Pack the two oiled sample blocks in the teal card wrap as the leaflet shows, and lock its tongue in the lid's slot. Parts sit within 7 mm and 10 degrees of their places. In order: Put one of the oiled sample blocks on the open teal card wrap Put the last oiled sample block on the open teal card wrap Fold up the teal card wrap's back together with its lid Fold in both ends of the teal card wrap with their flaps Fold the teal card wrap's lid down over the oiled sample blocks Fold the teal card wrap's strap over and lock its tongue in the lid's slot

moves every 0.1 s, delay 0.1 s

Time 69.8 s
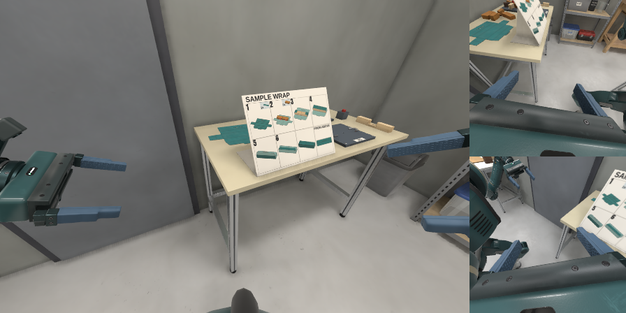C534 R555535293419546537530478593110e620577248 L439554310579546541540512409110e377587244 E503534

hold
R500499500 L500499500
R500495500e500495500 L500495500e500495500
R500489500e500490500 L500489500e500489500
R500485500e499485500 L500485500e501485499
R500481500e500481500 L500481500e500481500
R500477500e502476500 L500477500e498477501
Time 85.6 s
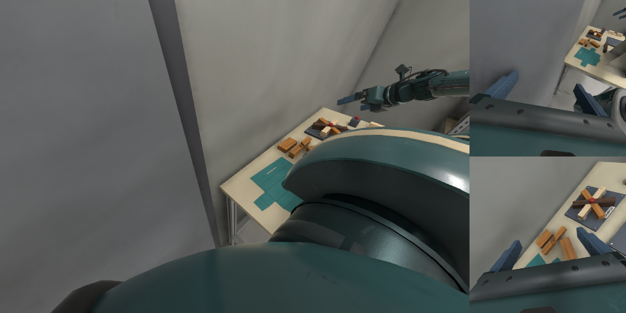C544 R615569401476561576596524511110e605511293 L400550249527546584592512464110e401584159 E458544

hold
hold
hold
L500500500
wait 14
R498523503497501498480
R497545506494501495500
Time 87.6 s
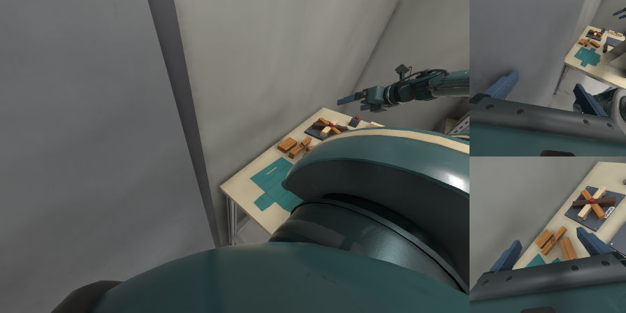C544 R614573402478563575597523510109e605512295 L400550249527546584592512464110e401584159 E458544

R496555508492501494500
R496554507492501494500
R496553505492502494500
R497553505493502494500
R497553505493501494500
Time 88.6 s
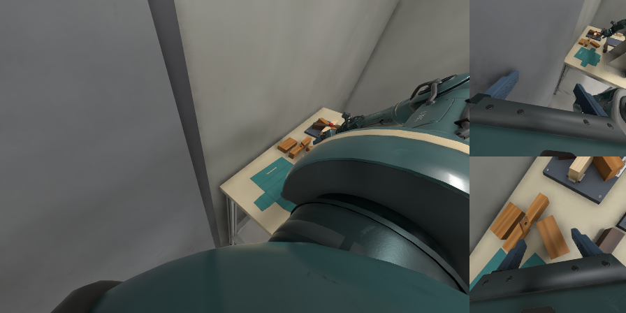C544 R611626408497584554600503501090e595533323 L400550249527546584592512464110e401584158 E458544

R501510499495501496500
hold
hold
hold
hold
R499516506
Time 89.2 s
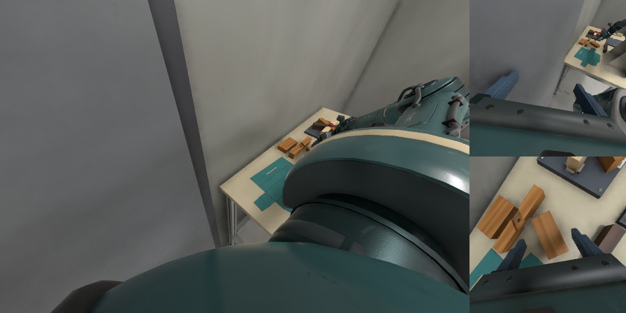C544 R611628408500587550600500500090e594534325 L400550249527546584592512464110e401584159 E458544

R499532510
R499540509
R501537504
R501522501
R500507500
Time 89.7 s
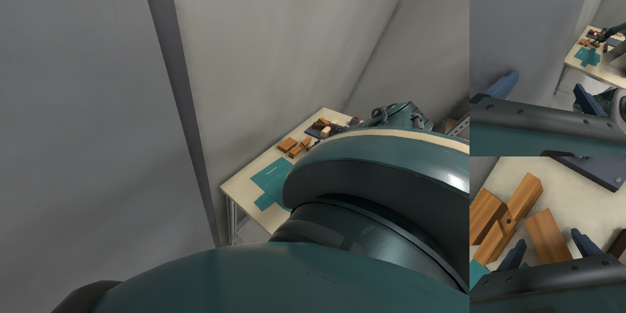C544 R611645411500587550600500500090e587552330 L400550249527546584592512464110e401584158 E458544

hold
R500500500500500500460
R501500500500500500460
R500500500500500500460
hold
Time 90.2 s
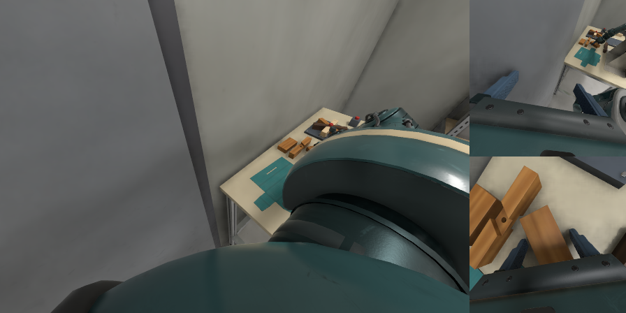C544 R611645411500587550600500500074e587552330 L400550249527546584592512464110e401584158 E458544

hold
hold
hold
hold
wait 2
R498486499500504500500
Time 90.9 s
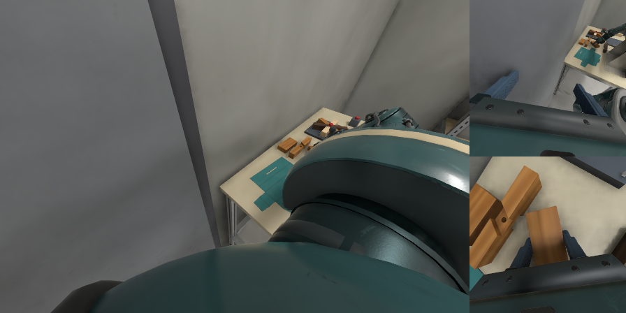C544 R611645411500587550600500500056e587552330 L400550249527546584592512464110e401584158 E458544

R496472498500509500500
R496467496500511500500
R491476491499510500500
R486483486500510500500
R483487484500509500500
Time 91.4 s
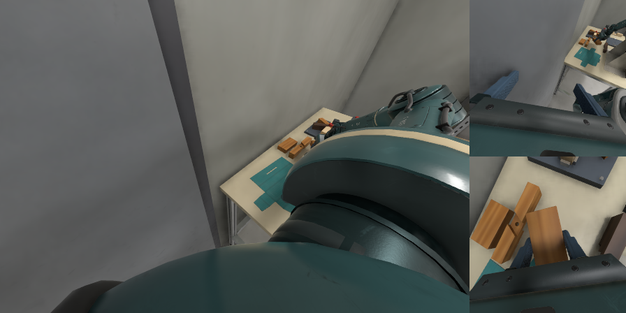C544 R607632407510587549598499482056e594535325 L400550249527546584592512464110e401584158 E458544

R482488483500509501500
R481493481500510501500
R479498480500511500500e498485500
R478499480500511500500
R474501475500513500500
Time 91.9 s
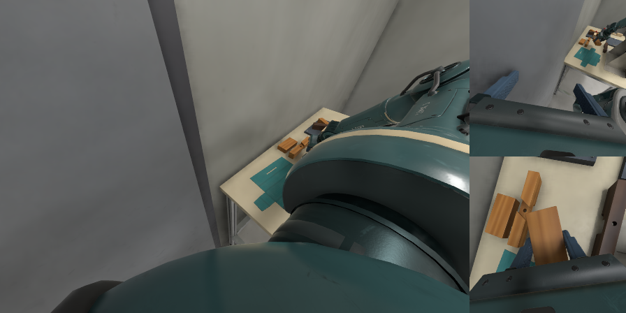C544 R596629397518587547593500464056e594526323 L400550249527546584592512464110e401584158 E458544

R468504469500515500500
R464507467500517500500
R465510468500517500500
R469514472500517500500
R475516477500517500500
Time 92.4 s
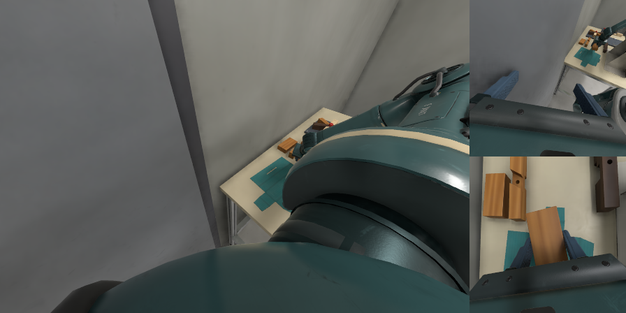C544 R578634380531586539578500438056e594530324 L400550249527546584592512464110e401584159 E458544

R483515484500517500500
R491513491499517500500
R496509496499511500500
R499503499500504500500
hold
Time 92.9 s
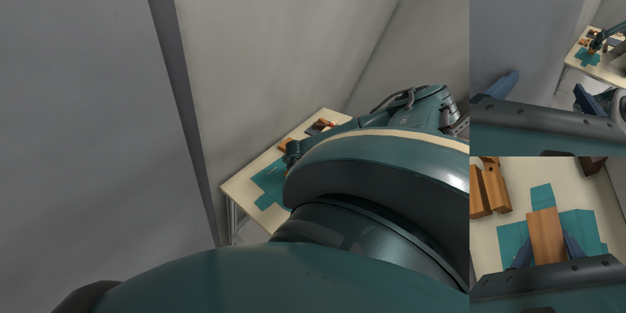C544 R573640376539587531562500421056e592538327 L400550249527546584592512464110e401584158 E458544

hold
R499505498500500500500
R498510496500501500500
R497512496
R498512497500501500514
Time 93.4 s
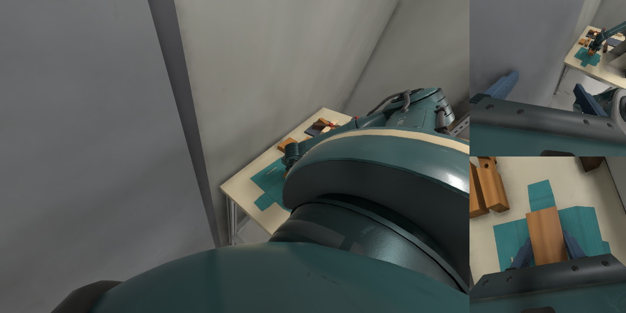C544 R572643374540587531561500421056e591541328 L400550249527546584592512464110e401584158 E458544

R499507498
hold
hold
R501497501500500500496
R501482508501499499500
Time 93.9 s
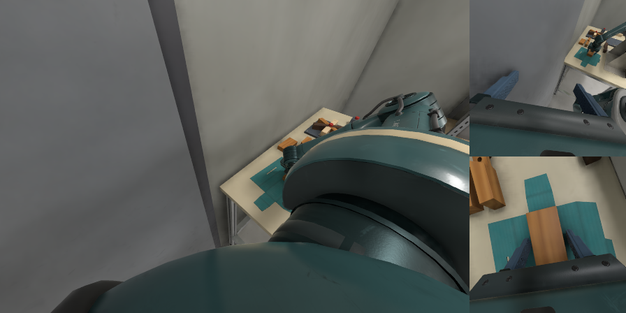C544 R572645374540587530560500420068e591542328 L400550249527546584592512464110e401584158 E458544

R501467517502498498500
R501466528502498498500
R502472537502498498500
R502480543502498497500
R502486545502498497500
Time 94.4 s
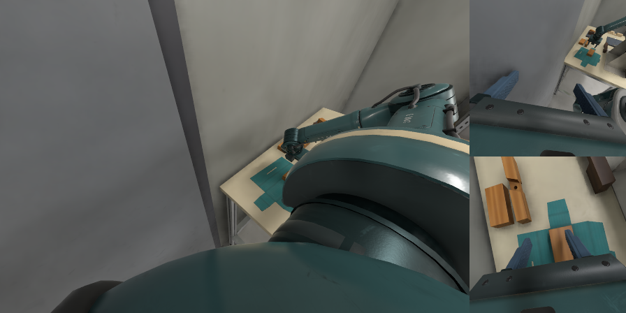C544 R573629390542584535563500423066e591539328 L400550249527546584592512464110e401584159 E458544

R502489547502498498500
R502492548502498498500
R502496548503498497500
R502499547503498497500
R501502543503498498500
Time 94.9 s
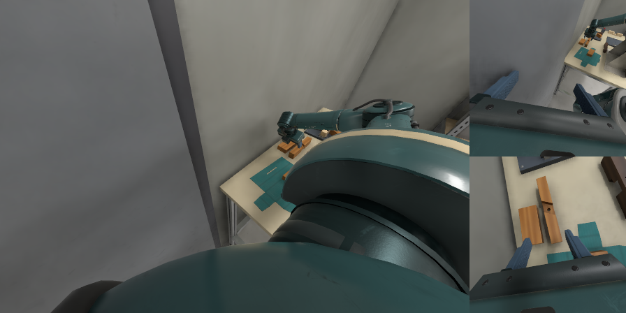C544 R575626415544581538566500425066e582551334 L400550249527546584592512464110e401584158 E458544

R501504536503497498500
R500506525503497497500
R500506515503498497500
R500504507
hold
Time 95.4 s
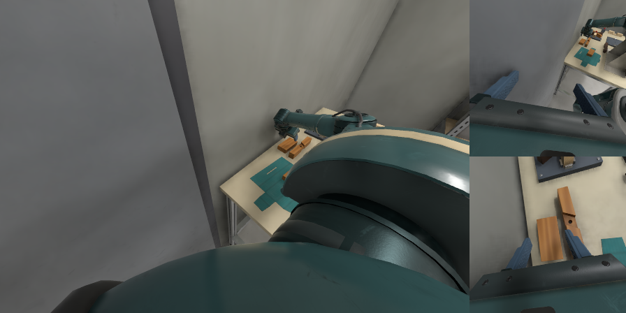C544 R575628427546578543568500427066e573559338 L400550249527546584592512464110e401584158 E458544

hold
R504517505500500501500
R507533510499500501500
R504536507498500501500
R501530502498501502500
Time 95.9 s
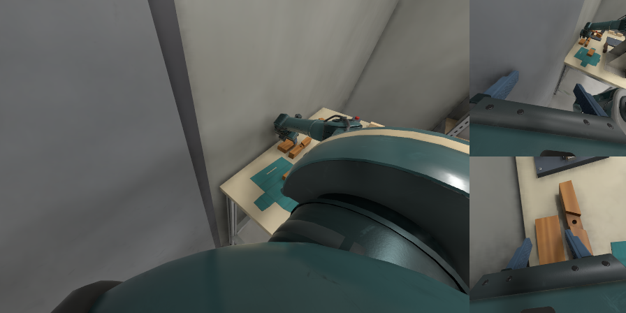C544 R577639430545579541568500427066e566565340 L400550249527546584592512464110e401584158 E458544

R500522500
R499515500
R500507500
R500502500
hold
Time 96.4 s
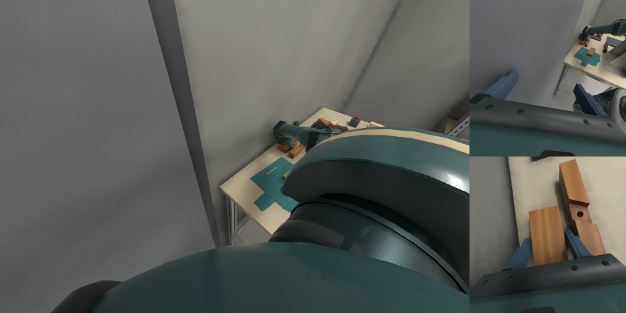C544 R577646430544580540567500426066e559570340 L400550249527546584592512464110e401584158 E458544

R500500500500500500480
hold
hold
hold
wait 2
R498480495 L504522501497501501500
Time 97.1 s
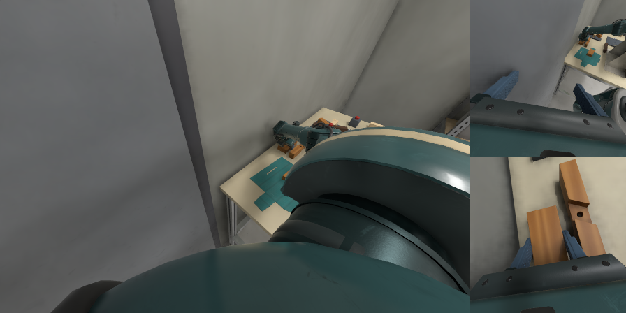C544 R577646430544580540567500426056e560570340 L400550249527546584592512464110e401584158 E458544

R496462488500501500500 L508545503495501501500
R492461475 L511553503494501501500
R487472463500501500500 L512551504494501501500
R484481457499502500500 L514550506494501501500
R483487454 L516550507493501502500
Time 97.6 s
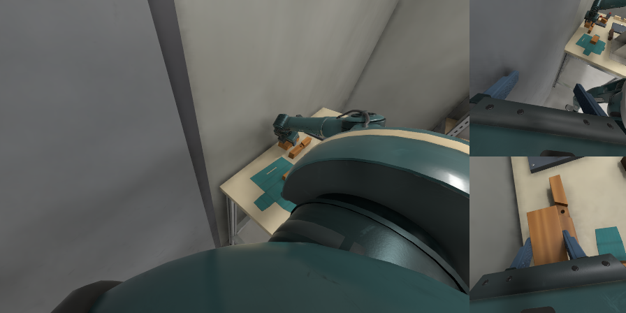C544 R571630415545580540566500425056e580555335 L405577251528555578591509461110e416594156 E458544

R483491453499502500500 L518549509493501502500
R483494452 L521547511494501501500
R482496452500502500500 L524544513494501501500
R482498453 L527542515493501502500
R482499453499502500500 L529539517493501502500
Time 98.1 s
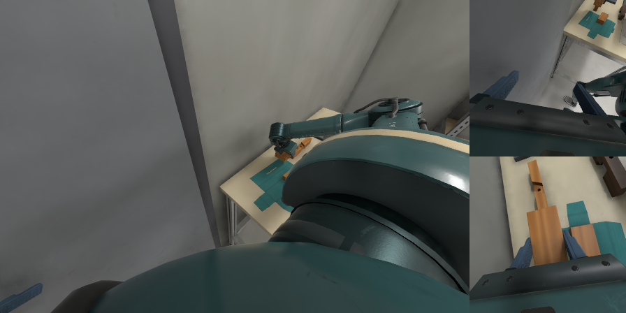C544 R561627390546579540565500424056e588545331 L417603258528566570590507458110e425598155 E458544

R482500453 L532536519494501501500e512515516
R482503453499502500500 L535532521494501501500e514519522
R483505453 L537528523494502501500e514519527
R483510454500502501500 L539523525494502501500e515519532
R483515457 L540519525494501502500e517518534
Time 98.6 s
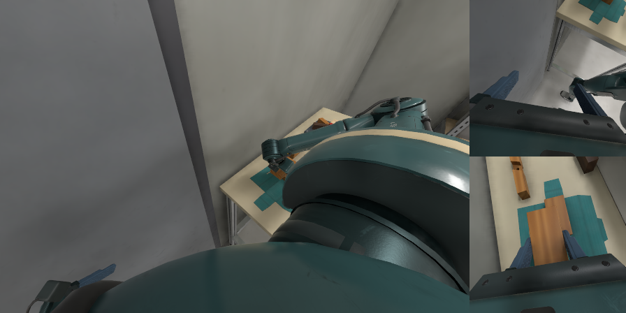C544 R551629365547580538563500422056e588547330 L437620270528574561589503455110e433607168 E458544

R487522469500501500500 L536513523494501502500e516516535
R493526481499502500500 L530509520494501501500e513512533
R496523491 L523506515493501501500
R498517497500501500500e493509503 L515503510494501501500
R500509499 L507501505497501501500
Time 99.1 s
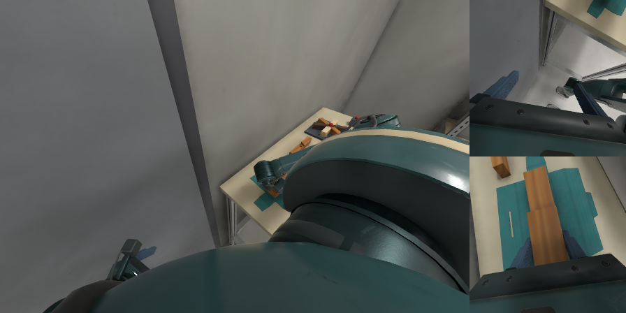C544 R547641355548580536561500420056e583557331 L452625280527581552588500453110e439613184 E458544

hold
hold
hold
R501504501
R503508501
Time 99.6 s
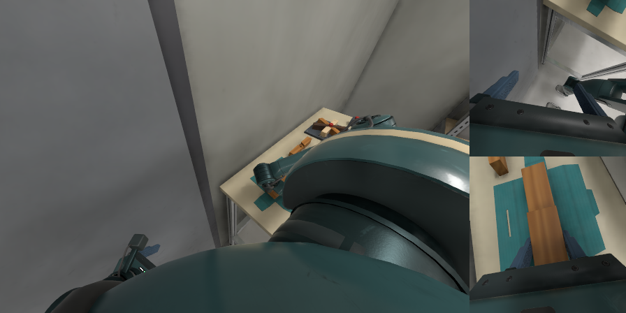C544 R547642355548580537561500420056e583557332 L452625281527582551588500453110e439614185 E458544

R503510500
R502509500500500500514
R501506500
hold
hold
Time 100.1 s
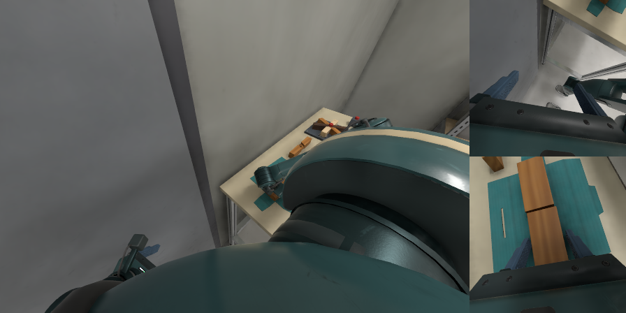C544 R548646356548580537561500420070e583559332 L452625281527582551588500453110e439614185 E458544

R502500501500500501508
R512501509498500502500
R523502518496500504500
R528502522496500505500
R527502520496500505500
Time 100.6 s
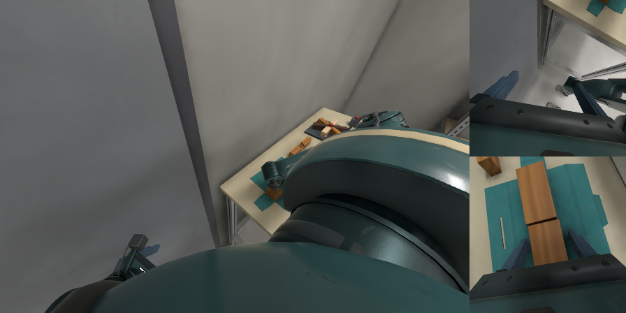C544 R557647362544584533561500420078e587551330 L452625281527582551588500453110e439614185 E458544

R516506512
R504510504499499502500
R495510495
R487510490499497501500
R474510479499496501500 L501500501
